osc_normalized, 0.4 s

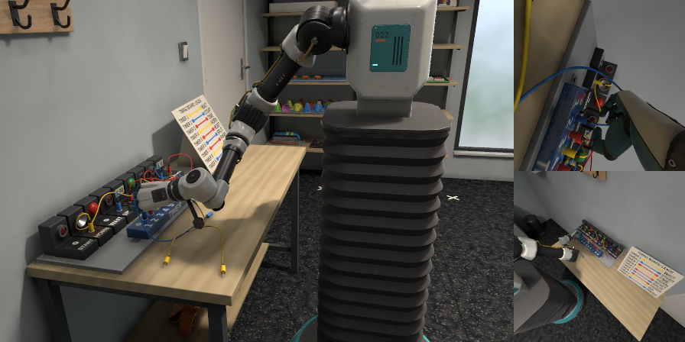R 163 -664 815, -61 -67 -42, 73 -68 2, 11, tips 17 29 106, 17 66 108, 7 43 74, -10 40 66, -22 40 60. Base. Camera 1144 -62 1307, -91 -24 -34, -24 97 -3

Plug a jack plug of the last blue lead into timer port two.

[0.008, 0.003, 0.037, 0.000, 0.000, 0.000, 0.77, 0.000, 0.000, 0.000, 0.000, 0.000, 0.000, 0.000, 0.000, 0.000, -0.006, -0.007, -0.002, 0.000, 0.000, 0.000, 0.000, 0.000, 0.000]
